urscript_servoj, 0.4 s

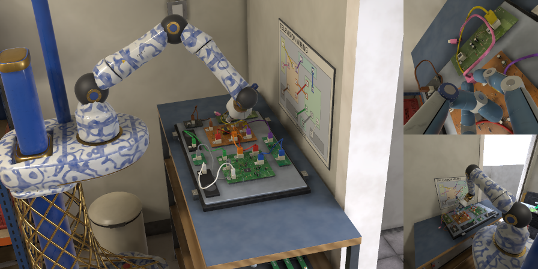R joints -5 55 -29 92 75 83 18, 561 69 96, 4 79 -61, 22 -60 -77, 21, tips 0 28 102, 7 9 147, -15 3 146. Torso joints 590. Base. Camera 107 -1742 1053, 15 86 -49, 98 -21 -6
servoj([-0.0920, 0.9634, -0.5060, 1.6018, 1.3125, 1.4540, 0.3152])
rq_move(218)
set_thumb([0.000, 0.028, 0.102])
set_index([0.007, 0.009, 0.147])
set_middle([-0.015, 0.003, 0.146])
set_torso([0.590])
set_base([0.000, 0.000, 0.0000])

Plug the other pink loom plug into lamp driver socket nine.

servoj([-0.0911, 0.9794, -0.4907, 1.5897, 1.3307, 1.4150, 0.2204])
rq_move(245)
set_index([-0.007, 0.005, 0.140])
set_middle([-0.002, 0.002, 0.141])
set_base([0.000, 0.000, -0.0001])
